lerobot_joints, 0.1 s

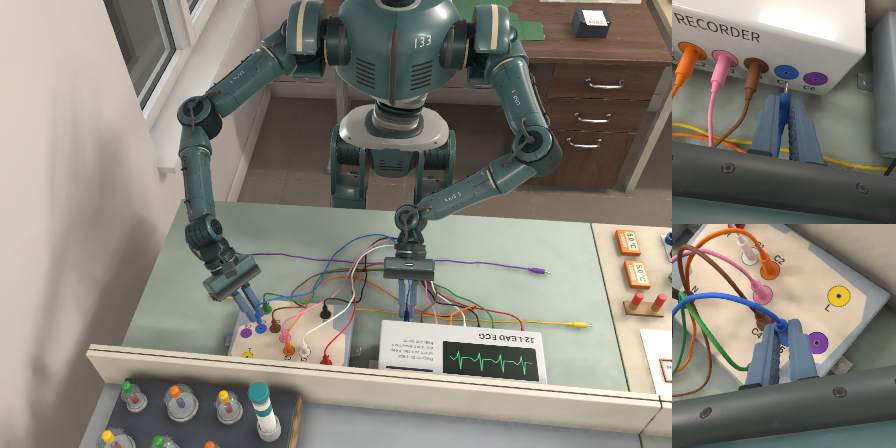R joints 68 45 -81 64 108 -46 -47, 631 -257 90, 40 50 -77, 78 -63 0, 10. L joints 80 18 -120 92 19 -65 -69, 565 68 46, 77 2 -63, 2 -100 -2, 11. Torso joints 489. Base. Camera 1301 48 1145, -66 -12 -74, -13 99 -4
{"right_j1.pos": 68.2, "right_j2.pos": 45.5, "right_j3.pos": -81.4, "right_j4.pos": 64.2, "right_j5.pos": 108.1, "right_j6.pos": -45.8, "right_j7.pos": -46.9, "right_grip.pos": 9, "left_j1.pos": 80.1, "left_j2.pos": 17.9, "left_j3.pos": -120.3, "left_j4.pos": 92.3, "left_j5.pos": 19.4, "left_j6.pos": -64.8, "left_j7.pos": -68.9, "left_grip.pos": 10, "t1.pos": 488.9, "forward.pos": 0.0, "left.pos": 0.0, "turn_left.pos": 0.0}

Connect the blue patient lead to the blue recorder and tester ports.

{"right_j1.pos": 67.7, "right_j2.pos": 45.5, "right_j3.pos": -81.2, "right_j4.pos": 64.1, "right_j5.pos": 108.3, "right_j6.pos": -45.6, "right_j7.pos": -47.4, "right_grip.pos": 0, "left_j1.pos": 80.1, "left_j2.pos": 18.0, "left_j3.pos": -120.3, "left_j4.pos": 92.0, "left_j5.pos": 19.5, "left_j6.pos": -64.5, "left_j7.pos": -68.9, "left_grip.pos": 0, "t1.pos": 488.9, "forward.pos": -0.1, "left.pos": 0.0, "turn_left.pos": 0.0}
